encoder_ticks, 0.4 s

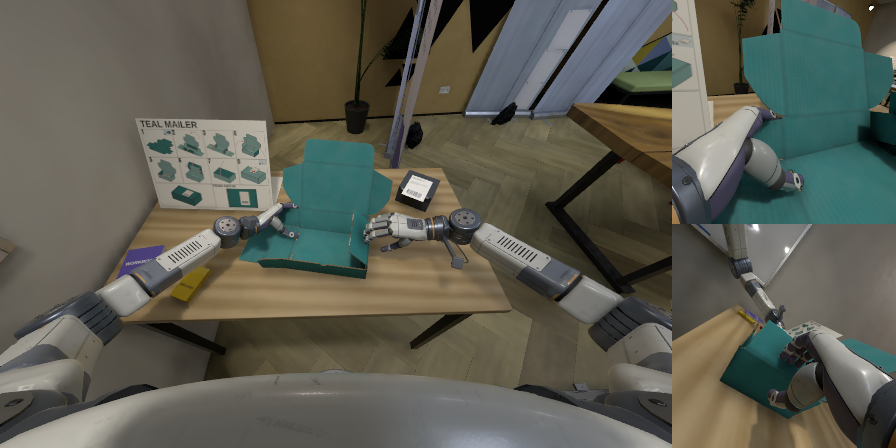R joints 33 52 -54 95 136 -48 -90, 471 -114 865, 7 62 -78, 8 78 62, 52, tips 15 13 124, 21 80 125, 4 80 125, -12 81 121, -27 83 109. L joints 33 44 -56 82 124 -19 -25, 593 128 807, 3 -78 -63, -95 16 -25, 79, tips 15 -1 124, 21 -98 125, 4 -93 125, -12 -106 121, -27 -104 102. Torso joints 695. Base. Head 0 52. Camera 124 0 1400, 62 0 -79, 0 -100 0
2421,2642,1437,3133,3598,1499,1024,52,15,13,124,21,80,125,4,80,125,-12,81,121,-27,83,109,2427,2545,1409,2976,3459,1829,1766,79,15,-1,124,21,-98,125,4,-93,125,-12,-106,121,-27,-104,102,695,0,0,2048,2048,2639

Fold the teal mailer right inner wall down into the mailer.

2424,2641,1432,3132,3592,1498,1029,52,15,14,124,21,80,125,5,80,126,-12,81,121,-27,83,109,2412,2536,1420,2971,3467,1827,1753,61,15,-16,124,21,-95,126,4,-88,125,-13,-104,122,-28,-102,104,695,0,0,2048,2049,2639
